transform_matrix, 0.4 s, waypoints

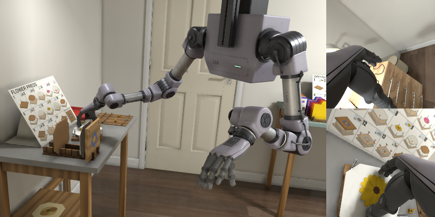R 442 -585 57, 0 0 -100, 57 -82 0, 83, tips 15 -2 125, 25 95 126, 5 98 126, -11 40 64, -27 37 57. L 419 325 179, 23 18 -96, -97 9 -22, 96, tips 15 12 123, 26 -105 124, 5 -106 125, -16 -106 122, -40 -102 103. Base. Camera 1008 841 606, -57 -77 -28, -81 58 6
right matrix: 0.821 0.571 0.001 0.442 0.571 -0.821 -0.003 -0.585 0.000 0.003 -1.000 0.057; gripper: 0.083; thumb: 0.015 -0.002 0.125; index: 0.025 0.095 0.126; middle: 0.005 0.098 0.126; ring: -0.011 0.040 0.064; little: -0.027 0.037 0.057
left matrix: -0.045 -0.971 0.234 0.419 -0.980 0.088 0.177 0.325 -0.192 -0.222 -0.956 0.179; gripper: 0.096; thumb: 0.015 0.012 0.123; index: 0.026 -0.105 0.124; middle: 0.005 -0.106 0.125; ring: -0.016 -0.106 0.122; little: -0.040 -0.102 0.103
base: 0.000 0.000 0.000

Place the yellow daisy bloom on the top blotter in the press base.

right matrix: 0.848 0.530 0.002 0.441 0.530 -0.848 0.001 -0.588 0.002 0.000 -1.000 0.067; gripper: 0.076; thumb: 0.015 0.006 0.125; index: 0.025 0.092 0.126; middle: 0.005 0.092 0.126; ring: -0.011 0.040 0.065; little: -0.027 0.037 0.059
left matrix: -0.045 -0.971 0.234 0.419 -0.980 0.088 0.177 0.324 -0.192 -0.222 -0.956 0.180
